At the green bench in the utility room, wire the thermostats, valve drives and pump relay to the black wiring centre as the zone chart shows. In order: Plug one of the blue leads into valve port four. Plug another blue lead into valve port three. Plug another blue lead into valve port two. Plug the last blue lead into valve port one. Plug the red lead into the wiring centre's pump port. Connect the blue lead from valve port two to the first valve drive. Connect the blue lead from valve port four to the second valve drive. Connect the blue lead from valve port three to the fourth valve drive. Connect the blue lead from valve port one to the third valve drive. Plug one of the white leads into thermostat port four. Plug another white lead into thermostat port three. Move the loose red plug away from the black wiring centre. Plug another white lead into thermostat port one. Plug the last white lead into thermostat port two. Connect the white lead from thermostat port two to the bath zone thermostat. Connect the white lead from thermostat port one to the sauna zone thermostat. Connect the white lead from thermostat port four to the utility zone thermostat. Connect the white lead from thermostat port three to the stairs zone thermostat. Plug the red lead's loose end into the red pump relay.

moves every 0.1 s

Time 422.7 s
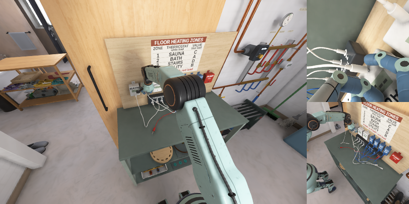C542 R488623420493593537481462591037t500528600i524507641m474510641e522546318

Rt500501503i508519503
Ri506518502
R498500503i505517501
R499499500500500500500i505516500
R501499496500498500500i505516500
R503498492499497500500i506514500
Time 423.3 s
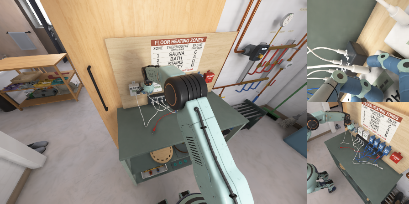C542 R488623418492592537479462590040t500528602i524514640m474510641e522544316

R504498490499497500500i507508501
R504499490499497500500i505495501
R504499490500497500500i497490503m502501503
R503500493i495493503m504501503
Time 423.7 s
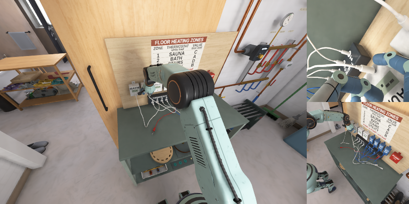C542 R489622414490593536474462589044t500528602i531517642m475510641e524539313

Ri493496503m505501503
Ri493497502m503501503
Ri495498502
Ri493497501m507497501
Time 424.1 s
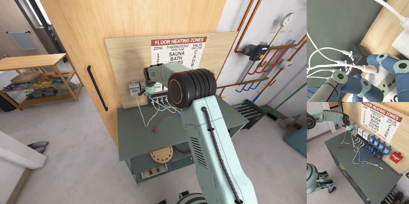C542 R490622413490593536474462589037t500528602i523512645m478512646e525539312

Ri493497501m508496500
Ri492496501m509496500
Ri491495499m510495498
Ri490494498m510494497
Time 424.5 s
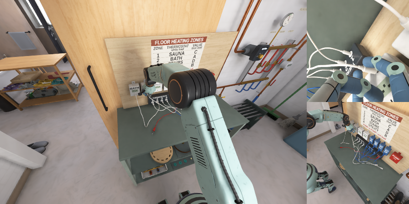C542 R490622413490593536474462589024t500528602i515508646m487507646e525539312

Ri489494496m511494496
Ri489494496m510494496
Ri488494495m511494495
Rm512494494
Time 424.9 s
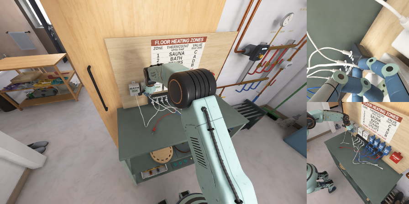C542 R490622413490593536474462589015t500528602i509504646m492503645e525539312

Rm514495492
Rm516495490
Rt500500498m517496490
Rt500499497m517497490
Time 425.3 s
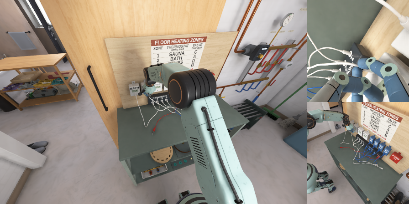C542 R490622413490593536474462589014t500528602i510503646m494502644e525539312

hold
hold
R500498500
R499496501
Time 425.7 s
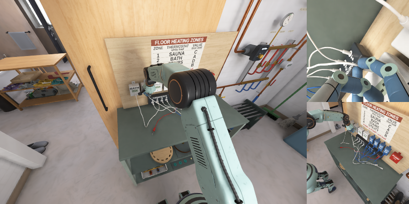C542 R490622413490593536474463589013t500527599i510503646m495502644e525539312

R499495502
R498496503
R498498504
R497501505t500501502m506501497
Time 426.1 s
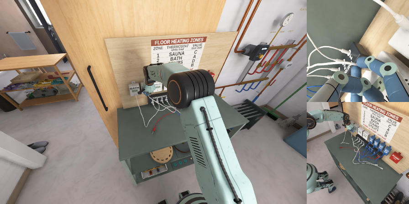C542 R489620414490593536474463589013t500527599i511500646m495499643e524540313

R497502506t500501500m509502495
R498502506t500500499m513504494
R499502507t500500499m516504492
R500501509m518503491
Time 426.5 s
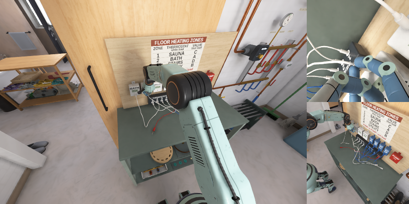C542 R489621416490593536474463589014t500528599i510496644m494496642e524542315

R500499510t500500501m519503490
R499498510
R496498510
R495499510
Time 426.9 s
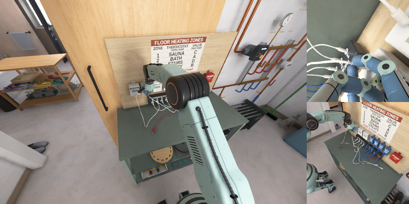C542 R489620418490593536474463589018t500528600i511492643m496492640e523544317

R494500510
R494502508
R495503508501500501500
R497504507t500500499
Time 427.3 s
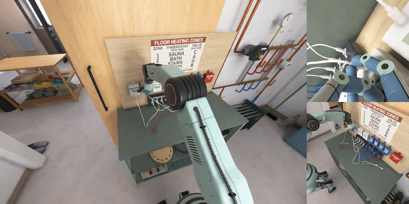C542 R488620420490593535474463589020t500528600i511490642m495490640e522546318

R498503507m511506496
R498502507i489507498
hold
Rt500500501i490508499
hold
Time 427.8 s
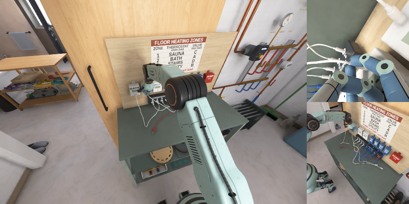C542 R488620420490593535474463589021t500528599i510489642m495489639e523546318

hold
R500502501
R501502495
R503502491
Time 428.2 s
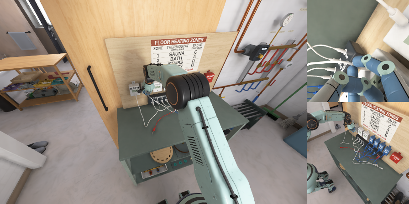C542 R488621417490593536474463589016t500528600i510494644m494494641e523543316

R503501490
R502501493
Ri489499495
Ri489499495m512498493
Ri489501496m511500494
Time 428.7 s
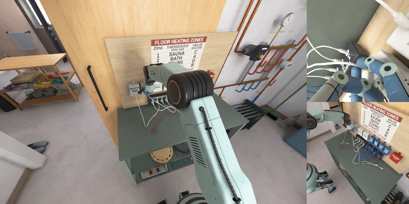C542 R489621415490593536474462589013t500528600i510501646m494500643e524541314

Rt500500501i507504499m491505502
Rt500500502m493504500
Ri508502499m492502499
Ri507504499m492504499
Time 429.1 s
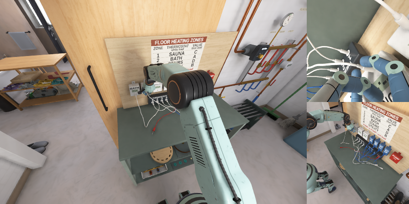C542 R489621415490593536474462589023t500528602i516504645m487504643e524541314

Rt500500498i508507501m490507502
Ri505507502m491508504
Rm495506503
Rm498503502
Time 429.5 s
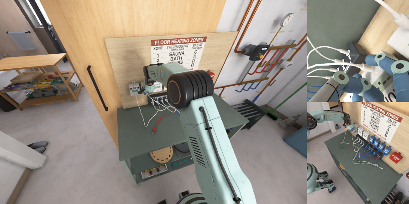C542 R489621415490593536474462589035t500528600i522511646m479511646e524541314

Ri499501500
Rt500500501
Ri499501500
Rt500500502
hold
R500498499
R501492498
R502485496
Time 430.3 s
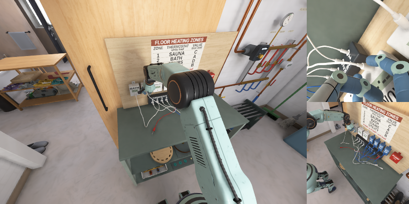C542 R489620415490593536474463589036t500528602i521512646m478512647e524540313

R504481489
R506480480
R508481471
R510485467
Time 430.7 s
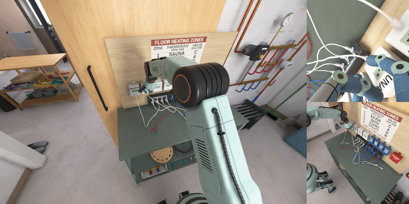C542 R492611407489592537474462589036t500528602i521512646m478512647e527531305

R509490471
R506494479
R503497489
hold
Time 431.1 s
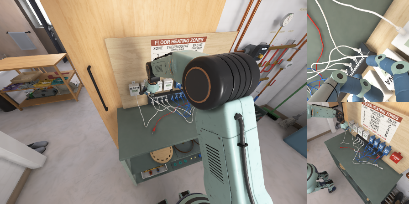C542 R494608397489592537474462589036t500528602i521512646m478512647e530524297

hold
hold
hold
B500497500
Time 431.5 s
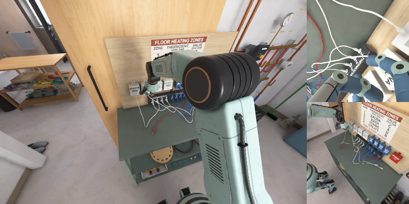C542 R494608397490593536474462589036t500528602i521512646m478512647e530524297

B500493500
B500489500
B500485500
B500481500
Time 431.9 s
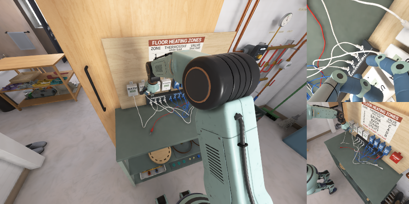C542 R494608397490593536474462589036t500528602i521512646m478512647e529524297

B500477500
B500473500
B500470500
B500468500
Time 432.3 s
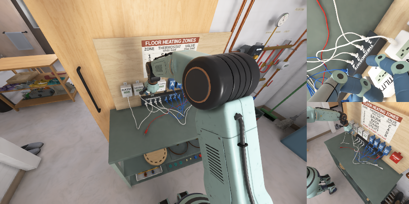C542 R494608397490593536474462589036t500528602i521512646m478512647e530524297

B500466500
B500464500
B500463500
B501462500
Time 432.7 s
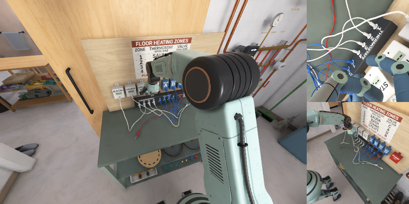C542 R494608397490593536474462589036t500528602i521512646m478512647e530524297

B501462500
B500463500
B500464500
B500467500
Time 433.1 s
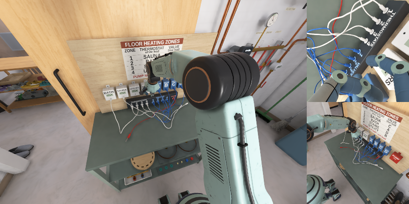C542 R494608397490593536474462589036t500528602i521512646m478512647e528524297

B500468500
B500471500
B500474500
B500478500
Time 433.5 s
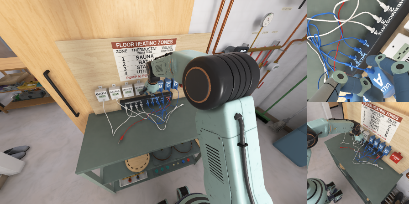C542 R494608397490593536474462589036t500528602i521512646m478512647e528524297

B500481500
B500485500
B500490500
B500495500
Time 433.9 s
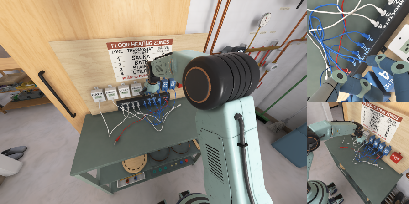C542 R494608397489593536474462589036t500528602i521512646m478512647e529524297

hold
hold
hold
hold
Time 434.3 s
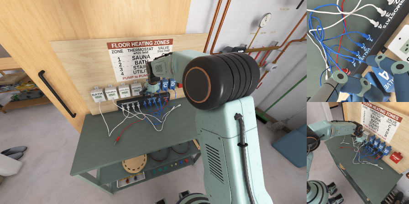C542 R494608397490593536474462589036t500528602i521512646m478512647e530524297

R507502495t500492510i498499494m502499493
R514504488500501500500t500466526i500500490m500500489
R524506481501502501500t500455526i500500489m500500489
R532510475501503501500t500462519i500500492m501500492
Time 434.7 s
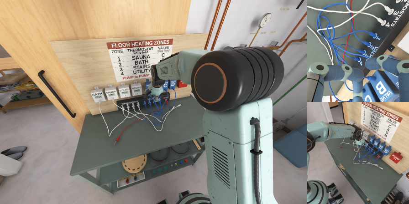C542 R500610392490592537475462589015t500501625i519511637m480511637e533521293

R536513472501504500500t500479507
R538516473501504500500t500491503
R538522478501504500500t500497500i500500499m500500499
R537529485500504500500t500498501
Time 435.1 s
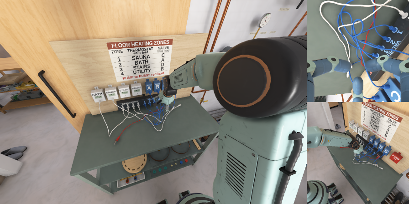C542 R518619381491591540482459589027t500479632i519511633m481511633e539515284

R534537494500504500500
R529541502501504499500
R526543507501504499500
R523543510501503500500
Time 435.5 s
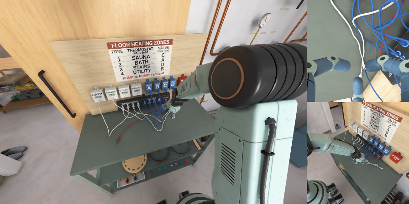C542 R531637382494591541486459590028t500478633i519511633m481511633e541519292

R518543516501504500500
R513543523501504500500
R504538528502504500500
R497531530502503500500
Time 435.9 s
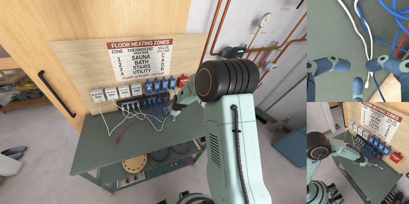C542 R535654392496590542492457590028t500478633i519511633m481511633e541530307

R494522525501502500500
R495515518501501500500
R497507509
hold
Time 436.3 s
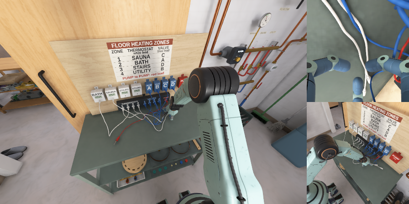C542 R534660399496590543493457590028t500478633i519511633m481511633e540538315

hold
hold
Rt500507503
Rt500508506
Rt500515498
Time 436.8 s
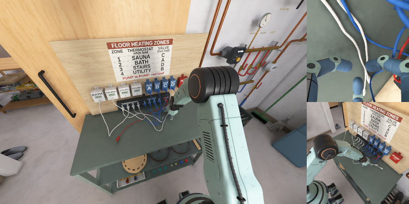C542 R534660399496590543493456590025t500483636i519511633m481511633e540538315

Rt500520490
Rt500520489
Rt500518487
Rt500517486
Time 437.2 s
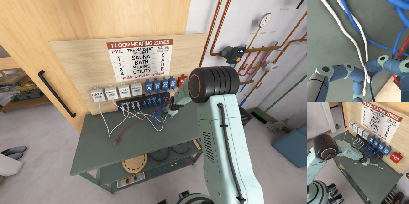C542 R534660399496590543493456590017t500506625i519511633m481511633e540538315

Rt500515484
Rt500514484
Rt500512485
hold
